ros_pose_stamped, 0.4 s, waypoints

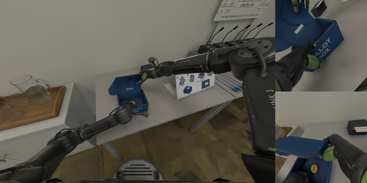R 578 7 165, -27 67 -69, 96 27 -11, 5, tips 16 40 122, 22 60 125, 5 60 124, -12 59 122, -28 59 110. L 427 44 16, 7 0 -100, -100 2 -7, 0, tips 16 -40 124, 21 -53 125, 4 -50 124, -12 -47 120, -27 -49 108. Base. Head 0 46. Camera 102 0 572, 69 0 -72, 0 -100 0
right_pose: {position: {x: 0.5782, y: 0.0071, z: 0.1651}, orientation: {x: -0.573, y: -0.719, z: -0.195, w: 0.341}}
right_gripper: {position: 0.0050}
right_thumb: {thumb_x: 0.0157, thumb_y: 0.0398, thumb_z: 0.1221}
right_index: {index_x: 0.0221, index_y: 0.0598, index_z: 0.1245}
right_middle: {middle_x: 0.0047, middle_y: 0.0598, middle_z: 0.1237}
right_ring: {ring_x: -0.0123, ring_y: 0.0594, ring_z: 0.1217}
right_little: {little_x: -0.0277, little_y: 0.0595, little_z: 0.1096}
left_pose: {position: {x: 0.4269, y: 0.0444, z: 0.0162}, orientation: {x: -0.698, y: 0.715, z: -0.024, w: 0.024}}
left_gripper: {position: 0.0000}
left_thumb: {thumb_x: 0.0165, thumb_y: -0.0403, thumb_z: 0.1236}
left_index: {index_x: 0.0205, index_y: -0.0534, index_z: 0.1246}
left_middle: {middle_x: 0.0045, middle_y: -0.0497, middle_z: 0.1242}
left_ring: {ring_x: -0.0119, ring_y: -0.0466, ring_z: 0.1198}
left_little: {little_x: -0.0273, little_y: -0.0490, little_z: 0.1083}
base: {forward: 0.0000, left: 0.0000, turn_left: 0.000}
head: {pan: -0.001, tilt: 0.803}

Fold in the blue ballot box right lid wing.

right_pose: {position: {x: 0.5753, y: -0.0004, z: 0.1655}, orientation: {x: -0.541, y: -0.740, z: -0.186, w: 0.354}}
right_gripper: {position: 0.0208}
right_thumb: {thumb_x: 0.0158, thumb_y: 0.0272, thumb_z: 0.1230}
right_index: {index_x: 0.0225, index_y: 0.0706, index_z: 0.1248}
right_middle: {middle_x: 0.0047, middle_y: 0.0702, middle_z: 0.1240}
right_ring: {ring_x: -0.0123, ring_y: 0.0696, ring_z: 0.1216}
right_little: {little_x: -0.0277, little_y: 0.0697, little_z: 0.1096}
left_pose: {position: {x: 0.4224, y: 0.0441, z: 0.0041}, orientation: {x: -0.693, y: 0.720, z: -0.013, w: 0.022}}
left_thumb: {thumb_x: 0.0214, thumb_y: -0.0789, thumb_z: 0.1001}
left_index: {index_x: 0.0193, index_y: -0.0331, index_z: 0.1145}
left_middle: {middle_x: 0.0049, middle_y: -0.0408, middle_z: 0.1195}
left_ring: {ring_x: -0.0117, ring_y: -0.0456, ring_z: 0.1192}
left_little: {little_x: -0.0272, little_y: -0.0499, little_z: 0.1092}
base: {forward: 0.0002, left: 0.0004, turn_left: -0.001}
head: {pan: -0.004, tilt: 0.803}
